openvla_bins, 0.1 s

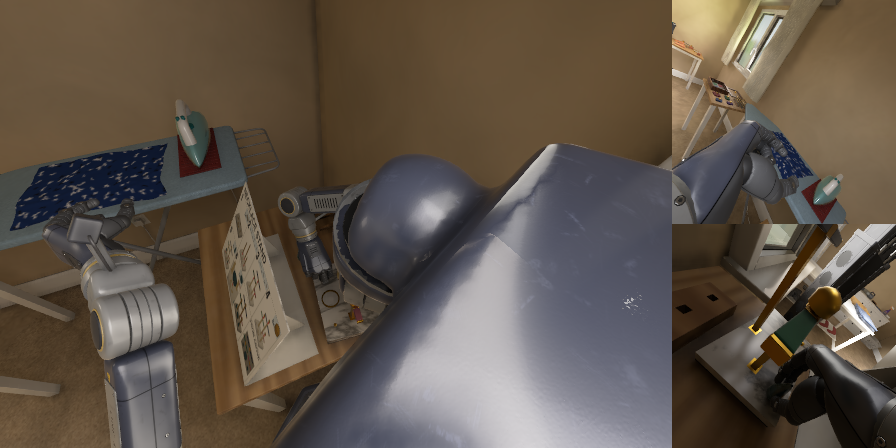R -40 145 762, 0 61 79, 43 71 -56, 16, tips 16 28 124, 24 60 125, 6 59 126, -10 43 56, -22 42 51. L -370 -31 419, -17 -62 77, 98 -1 20, 19, tips 15 -23 125, 15 -71 126, 6 -43 75, -10 -41 66, -22 -39 59. Base. Head -60 52. Camera 1485, 0 -61 -79

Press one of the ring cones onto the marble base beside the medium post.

129 127 127 128 128 128 1 127 126 128 128 129 128 128 129 128 128 128 129 128 128 128 128 128 128 128 128 128 52 128 128 128 128 128 128 128 128 128 128 128 128 128 128 128 128 128 128 128 128
